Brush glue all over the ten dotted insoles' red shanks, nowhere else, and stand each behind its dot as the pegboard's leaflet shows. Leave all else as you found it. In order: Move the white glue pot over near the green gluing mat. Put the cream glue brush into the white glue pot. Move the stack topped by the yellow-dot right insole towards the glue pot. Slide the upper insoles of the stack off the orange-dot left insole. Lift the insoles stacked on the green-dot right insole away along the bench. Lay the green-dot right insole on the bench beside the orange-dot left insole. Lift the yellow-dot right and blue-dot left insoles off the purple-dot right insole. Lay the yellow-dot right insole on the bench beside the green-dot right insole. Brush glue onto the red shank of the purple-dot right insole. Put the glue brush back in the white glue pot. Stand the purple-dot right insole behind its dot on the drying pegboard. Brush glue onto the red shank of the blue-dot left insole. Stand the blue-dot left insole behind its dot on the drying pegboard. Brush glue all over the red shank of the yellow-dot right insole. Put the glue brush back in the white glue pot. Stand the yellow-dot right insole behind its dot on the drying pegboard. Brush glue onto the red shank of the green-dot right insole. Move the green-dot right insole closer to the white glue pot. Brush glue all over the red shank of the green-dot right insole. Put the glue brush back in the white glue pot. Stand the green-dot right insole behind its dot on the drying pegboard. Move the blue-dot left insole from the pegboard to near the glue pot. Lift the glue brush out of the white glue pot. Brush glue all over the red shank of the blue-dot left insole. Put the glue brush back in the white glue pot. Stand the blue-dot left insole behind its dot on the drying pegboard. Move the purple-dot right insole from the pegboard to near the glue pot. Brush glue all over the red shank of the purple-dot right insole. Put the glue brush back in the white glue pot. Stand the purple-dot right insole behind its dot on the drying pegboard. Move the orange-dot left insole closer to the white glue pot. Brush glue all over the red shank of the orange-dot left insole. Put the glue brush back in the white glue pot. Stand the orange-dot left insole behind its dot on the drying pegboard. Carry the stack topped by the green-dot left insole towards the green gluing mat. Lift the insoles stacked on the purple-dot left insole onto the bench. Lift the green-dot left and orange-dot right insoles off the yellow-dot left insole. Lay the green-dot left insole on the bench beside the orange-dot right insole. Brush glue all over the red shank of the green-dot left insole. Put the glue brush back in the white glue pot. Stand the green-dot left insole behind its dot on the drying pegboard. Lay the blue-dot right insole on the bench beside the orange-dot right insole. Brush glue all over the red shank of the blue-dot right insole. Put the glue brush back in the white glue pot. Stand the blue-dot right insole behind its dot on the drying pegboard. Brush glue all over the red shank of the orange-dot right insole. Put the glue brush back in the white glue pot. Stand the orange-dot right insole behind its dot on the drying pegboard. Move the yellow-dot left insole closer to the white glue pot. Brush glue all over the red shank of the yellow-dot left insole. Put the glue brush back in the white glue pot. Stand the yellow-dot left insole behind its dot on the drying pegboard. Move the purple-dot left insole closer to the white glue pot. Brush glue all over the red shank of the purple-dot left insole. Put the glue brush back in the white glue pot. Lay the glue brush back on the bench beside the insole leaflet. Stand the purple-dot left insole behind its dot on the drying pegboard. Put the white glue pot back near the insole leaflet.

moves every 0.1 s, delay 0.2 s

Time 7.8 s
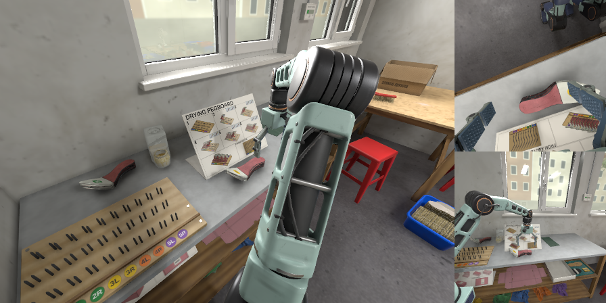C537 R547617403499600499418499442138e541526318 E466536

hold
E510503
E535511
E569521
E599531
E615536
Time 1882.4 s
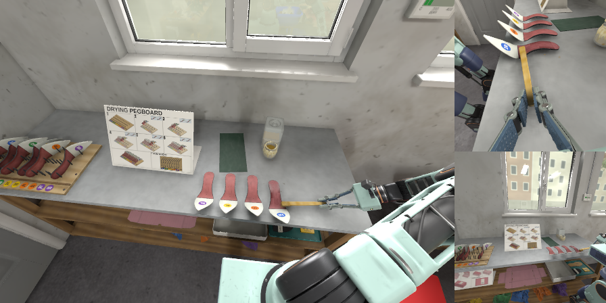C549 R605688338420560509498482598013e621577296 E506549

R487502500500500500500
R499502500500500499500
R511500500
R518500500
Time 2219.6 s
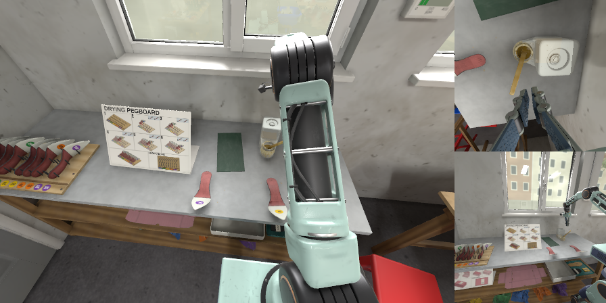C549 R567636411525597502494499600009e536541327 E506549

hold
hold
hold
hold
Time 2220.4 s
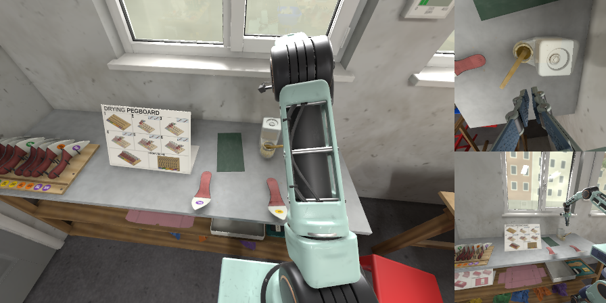C549 R567636411525597502494499600009e536541327 E506549

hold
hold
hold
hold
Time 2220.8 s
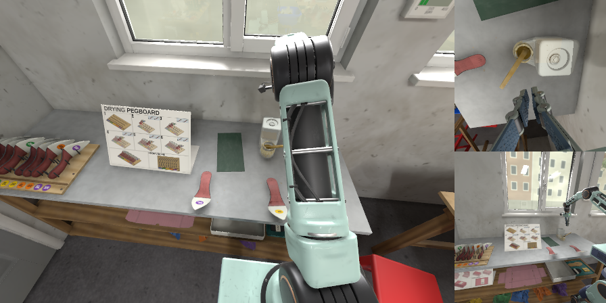C549 R567636411525597502494499600009e536541327 E506549

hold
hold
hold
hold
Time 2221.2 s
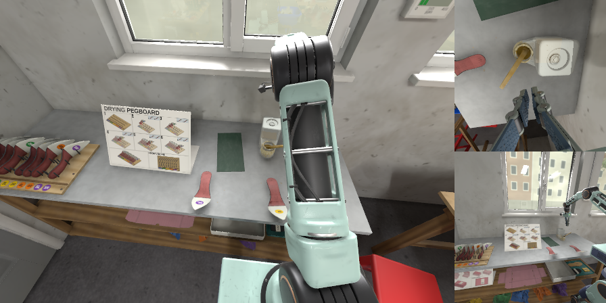C549 R567636411525597502494499600009e536541327 E506549

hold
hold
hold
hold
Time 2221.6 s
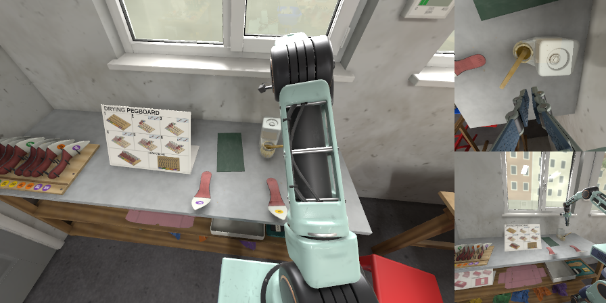C549 R567636411525597502494499600009e536541327 E506549

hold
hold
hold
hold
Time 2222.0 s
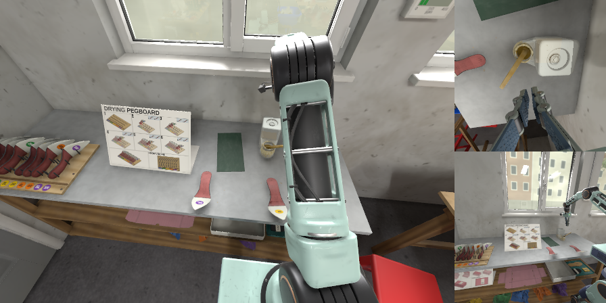C549 R567636411525597502494499600009e536541327 E506549

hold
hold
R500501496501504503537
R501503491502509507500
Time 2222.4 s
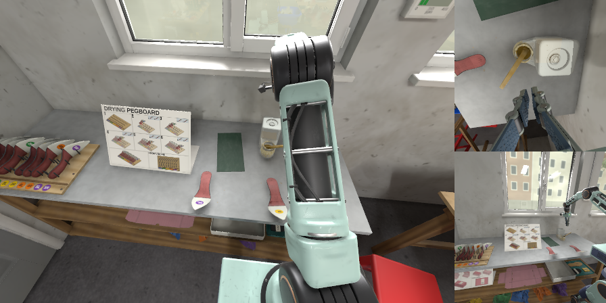C549 R567636411525597502494499600009e536541327 E506549

R502506485503516511500
R501509480504522515500
R502510479505526516500
R503510479505528516500
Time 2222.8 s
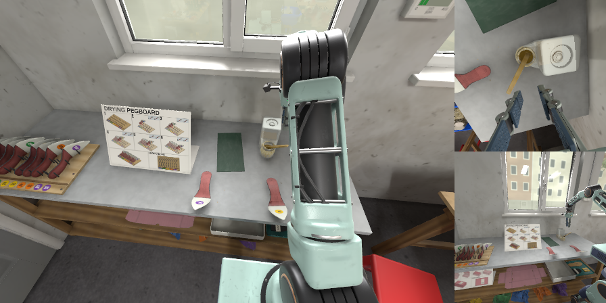C549 R567639406513599502513496599042e539539325 E506549

R503511480504529515500
R504512481504529514500
R506513483503528513500
R507512484503527512500
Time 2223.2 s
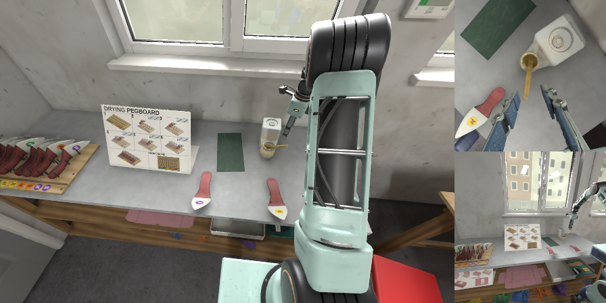C549 R569643398494600507549497587046e546532320 E506549

R506510488502521509500
R505507492501513505500
R503505497500506502500
R500502499
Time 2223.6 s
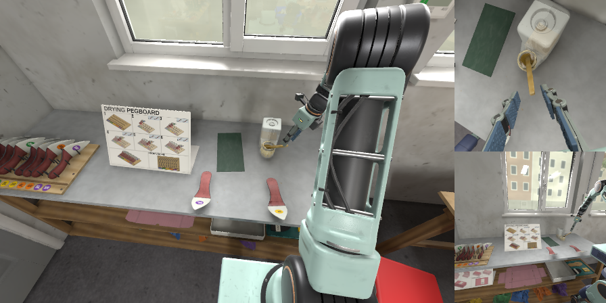C549 R571648391481597517580505560046e552529316 E506549

R499500500500500500500
hold
R500501500500500500490
R500505502500499499500
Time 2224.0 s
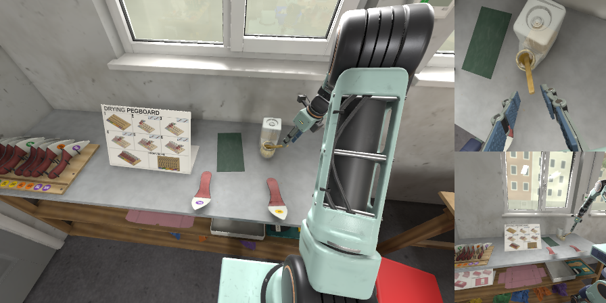C549 R572649391481597518582506557046e553529315 E506549

R499509504500499498500
R498513504
R497515504500500499500
R497516503
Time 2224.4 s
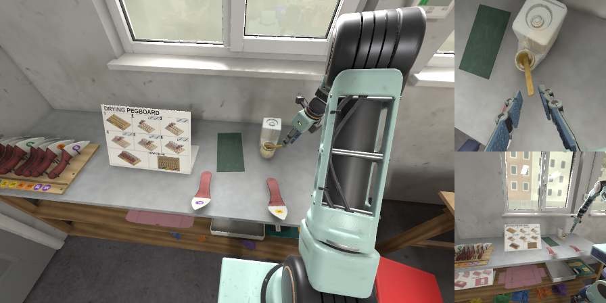C549 R572652392482597517582505558036e553530317 E506549

R497517503
R498514503
R498511502
R499506501
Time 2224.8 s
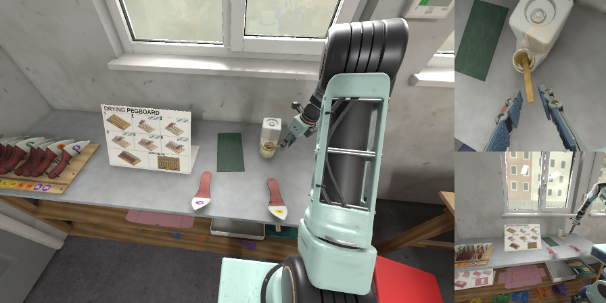C549 R570659393483597517582504558036e553534320 E506549

hold
hold
R500500500500500500473
hold
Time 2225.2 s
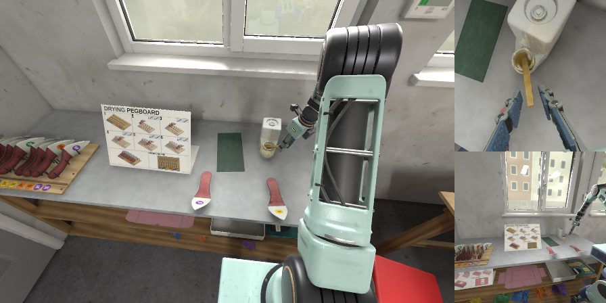C549 R570661394483597517582504558036e553535322 E506549

hold
hold
hold
hold
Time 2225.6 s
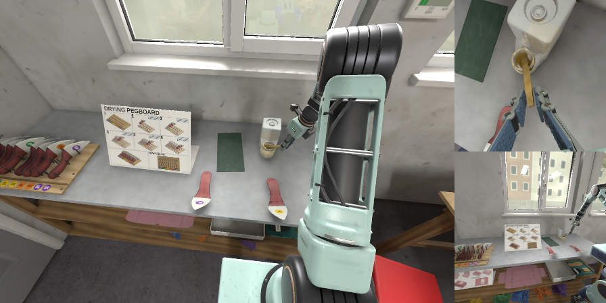C549 R570661394483597517582504558014e553535322 E506549

hold
hold
R500495499498499498500
R500490499496499497500
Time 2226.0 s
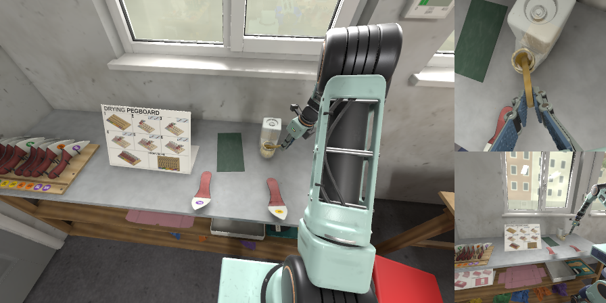C549 R570661394483597517582504558013e553535322 E506549

R497488503494499495500
R494488508492499492500
R492488510491499491500
R491487510491498491500
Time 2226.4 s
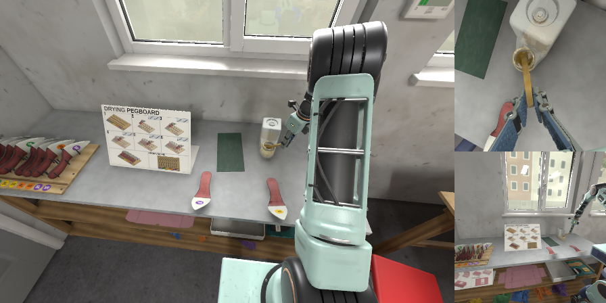C549 R569657394488599510581503559013e549535322 E506549

R493487509491498491500
R493487509491499492500
R493485508491499493500
R494481506492499493500
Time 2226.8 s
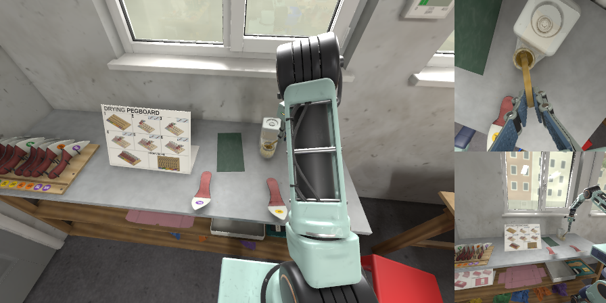C549 R566651399502600496580501560013e538540326 E506549

R496477504493500494500
R497476503493500495500
R499482502495500497500
R499489502497500498500
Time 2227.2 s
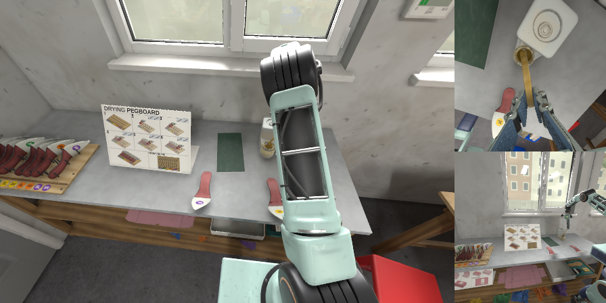C549 R563642401512598485579500561013e533546330 E506549

R500495501
R500498501
R500498501499500500500
R499498501
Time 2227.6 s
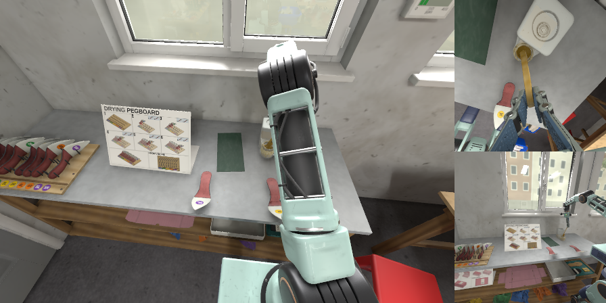C549 R563638402515597481579500561013e533549332 E506549

R499498501
R499498501500500499500
R500497501
hold
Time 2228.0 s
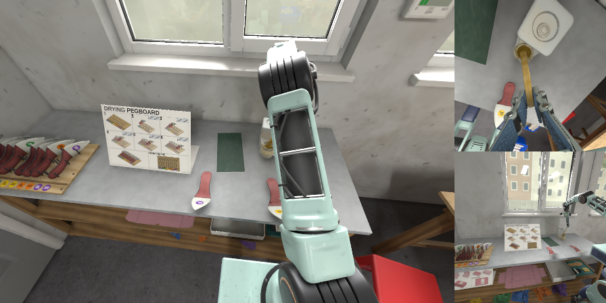C549 R563637402515597480579500561013e533550332 E506549

R499498500499500500500
R499498501
R499498501
R500498501499500499500
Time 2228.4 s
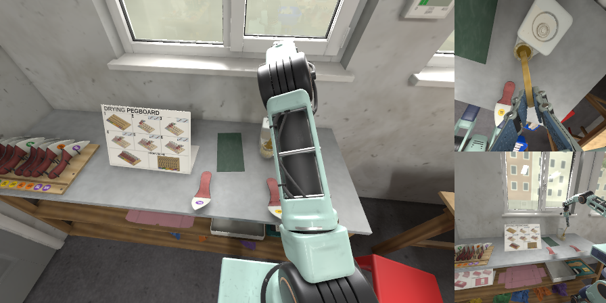C549 R562636402516597479579500561013e533551332 E506549

R499497501
R499498501
R499498500
R500498500
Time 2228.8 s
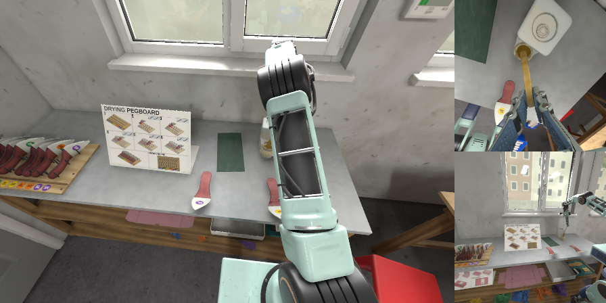C549 R562635403517596478579500561013e533552333 E506549

R499498501499500500500
R499498501
R500498501499500499500
R500497501
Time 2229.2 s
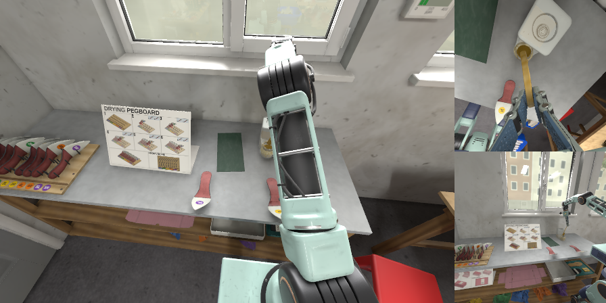C549 R562634403517596477579500561013e533552333 E506549

R499498501
R499498501
R499498500
R499498500499500500500
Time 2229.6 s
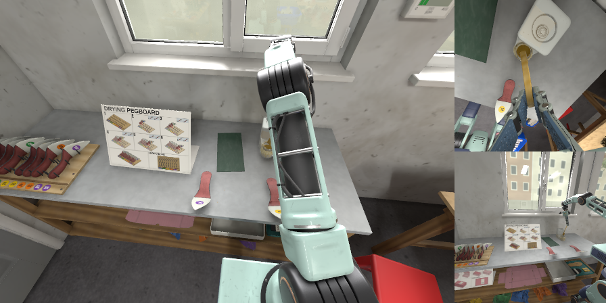C549 R562633404518596477579500561013e533553334 E506549

R499498501499500499500
R500498501
R500498501
R500497501
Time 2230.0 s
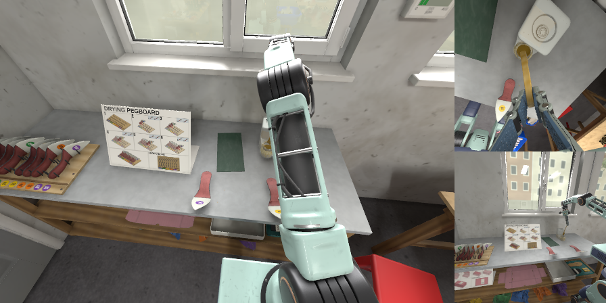C549 R561632404518595476579500561013e533554334 E506549

R499498501499500500500
R499498501
R499496501499500499500
R500493499499500500500
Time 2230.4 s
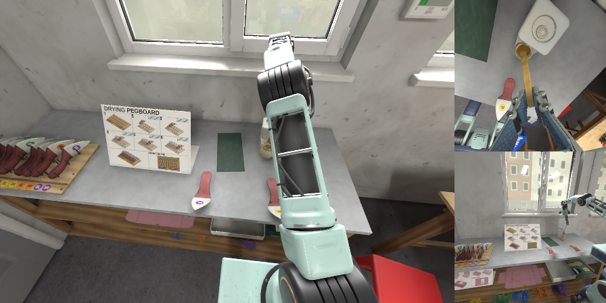C549 R561631404519595476579500561013e534555335 E506549

R504495493500497506500
R509499486500494512500
R512504482501492515500
R513509481501491516500
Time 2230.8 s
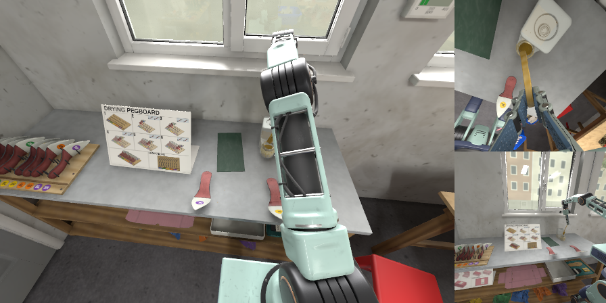C549 R562629402514596475577505564013e535554334 E506549

R513513481501490516500
R513514481502490516500
R513515481503491516500
R513516480503491516500
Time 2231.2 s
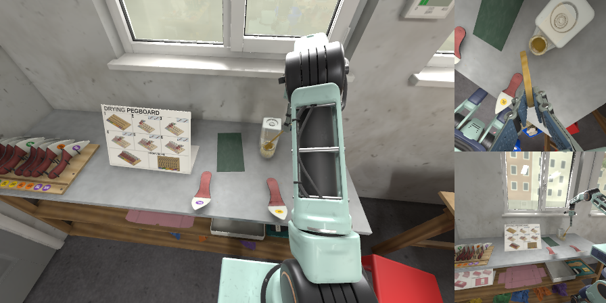C549 R568633394494597477564521574013e543545329 E506549

R513517481504491515500
R513518481505491515500
R513518480505491516500
R513519480506492516500
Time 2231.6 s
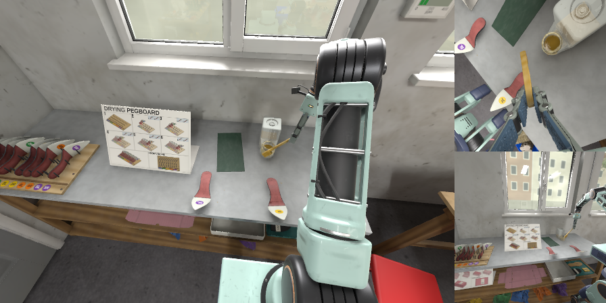C549 R573640387476595480549530582013e555541326 E506549

R513521481506492515500
R513522480507492515500
R513523480508492515500
R514524480508492515500
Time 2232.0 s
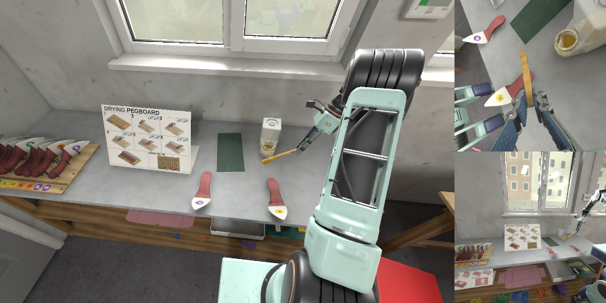C549 R579650377454587484528531591013e568543324 E506549

R513524481509493515500
R512525481509494514500
R513526480510494514500
R513527480511494514500
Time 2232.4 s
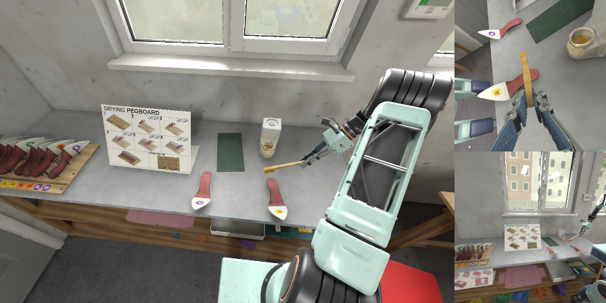C549 R585660368437577488511524597013e584551322 E506549

R513528481511495514500
R513529481511495513500
R511525484509496510500
R508519488507498508500
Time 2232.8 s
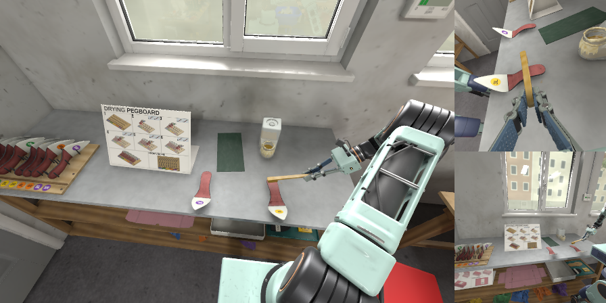C549 R591672360422562493499509600013e599566319 E506549

R504510494
hold
R499500500500499499500
hold
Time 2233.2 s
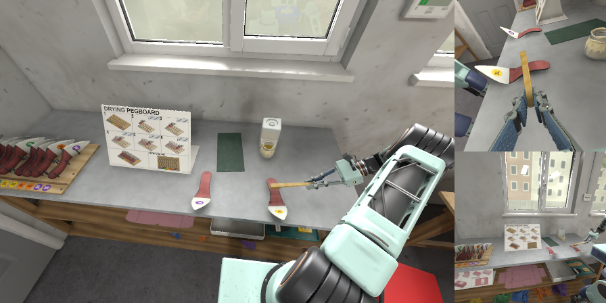C549 R594679356416555496495500600013e607578315 E506549

R501500500
R504503501502500500500
R507506502504500500500
R508506502505500500500
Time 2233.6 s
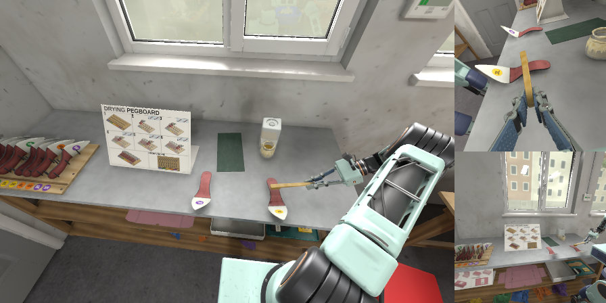C549 R594679356417555496494500600013e607578316 E506549

R508506501505500500500
R505509501
R499512500501500500500
R485509500
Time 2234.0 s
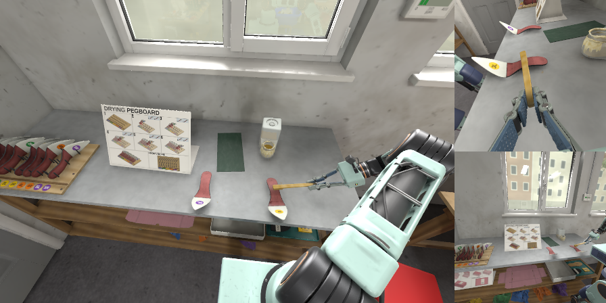C549 R597682357417556499494493600013e609581314 E506549

R473503499
R481501499
R498502499500500499500
R516502500
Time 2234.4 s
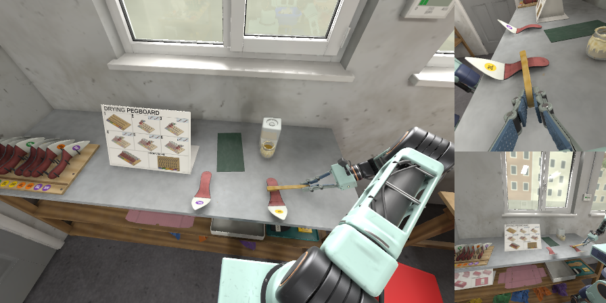C549 R590685356417556500494492600013e608580315 E506549

R528501501
R535500501
R531500501500500499500
R504498500
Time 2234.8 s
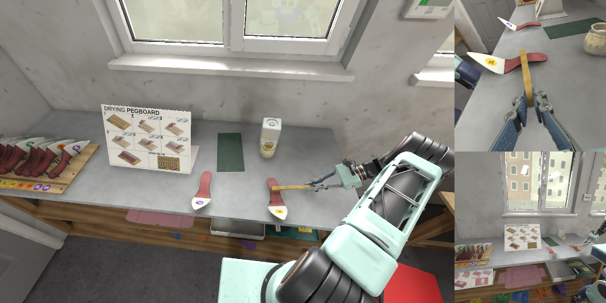C549 R598685357417556499494492600013e609583314 E506549

R477497499
R465498499
R466500499
R481501500
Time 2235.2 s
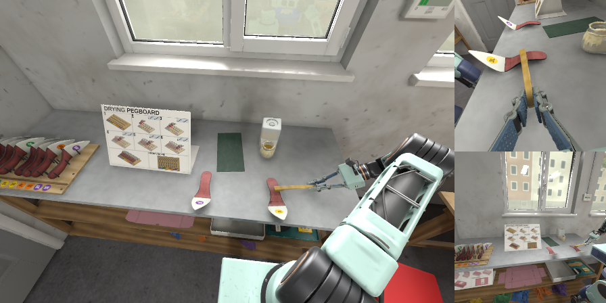C549 R597685357418557500494492600013e610584314 E506549

R498502500500500500500
R516501500
R528501501
R534500501500500499500
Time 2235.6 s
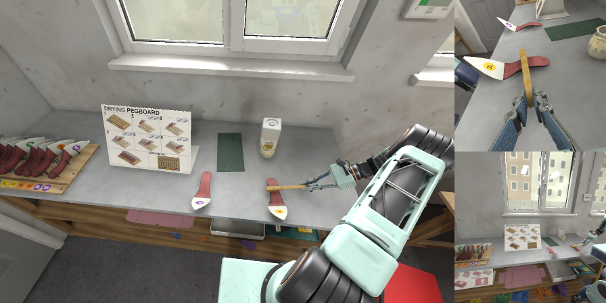C549 R591685356418557500494492600013e608578315 E506549

R530500501
R505498500
R477497499
R465498499
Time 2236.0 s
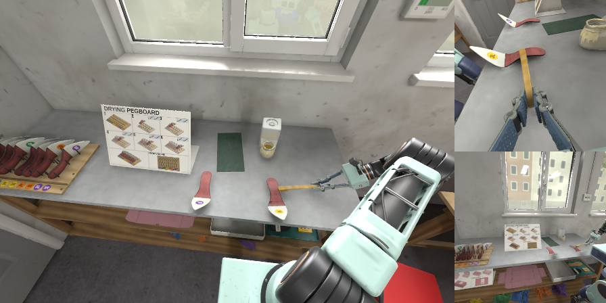C549 R603685357418558500494492599013e611587313 E506549

R466500499
R480502499500500500500
R498502500
R516501501500500499500
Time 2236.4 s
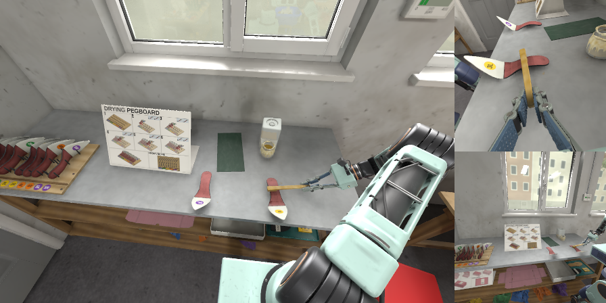C549 R590685356419558500494492600013e608578315 E506549

R528500501
R534500501
R531501501
R505499500
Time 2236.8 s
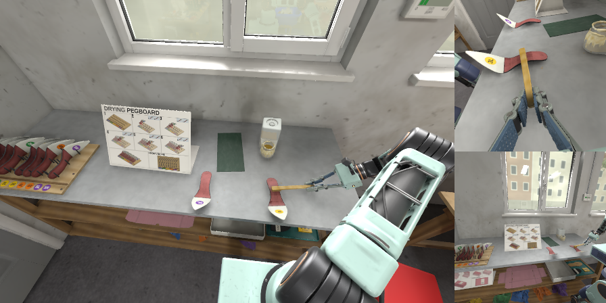C549 R598685357419559500494492600013e609580315 E506549

R477497499
R464497499
R466500499
R481502499
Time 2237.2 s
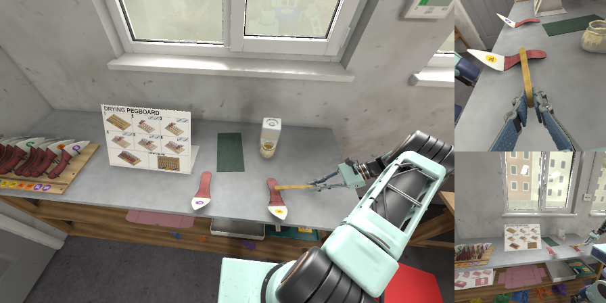C549 R597685357419559500494492600013e610582314 E506549

R498502500500500499500
R515501500
R528500501
R534500501
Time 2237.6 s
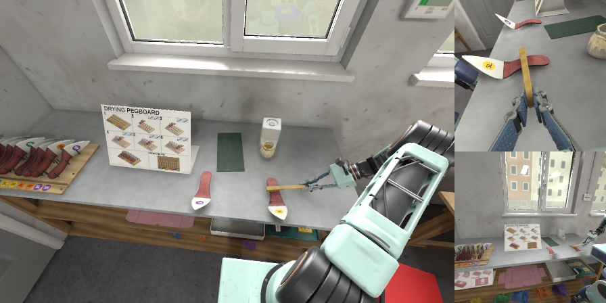C549 R591685356420560500494492599013e607576315 E506549

R531500501
R505499500500500499500
R477497499
R463497499
